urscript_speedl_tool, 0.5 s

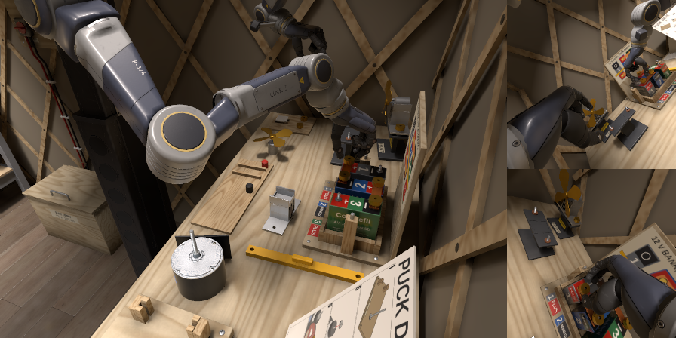R 204 425 662, 0 100 0, 97 0 23, 30, tips 15 25 124, 24 70 125, 6 69 126, -10 40 66, -22 39 59. L 167 314 980, 36 85 -37, -59 52 61, 31, tips 15 -15 125, 15 -78 125, 6 -43 74, -10 -41 66, -22 -39 59. Base. Camera 574, -3 57 82, 100 5 0

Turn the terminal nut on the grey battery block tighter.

speedl(in_tool([0.001, 0.000, 0.014, 0.00, 0.00, 0.00]), a=5) # right
rq_move(201) # right
set_thumb([0.002, 0.016, -0.004]) # right
set_index([0.000, -0.008, -0.002]) # right
set_middle([0.000, -0.010, -0.004]) # right
set_ring([0.000, 0.000, -0.004]) # right
set_little([0.002, 0.000, -0.002]) # right
speedl(in_tool([0.000, 0.000, 0.000, 0.00, 0.00, 0.00]), a=5) # left
rq_move(174) # left
set_thumb([0.000, 0.000, 0.000]) # left
set_index([0.000, 0.000, 0.000]) # left
set_middle([0.000, 0.000, 0.000]) # left
set_ring([0.000, 0.000, 0.000]) # left
set_little([0.000, 0.000, 0.000]) # left
set_base([0.000, 0.000, 0.000])
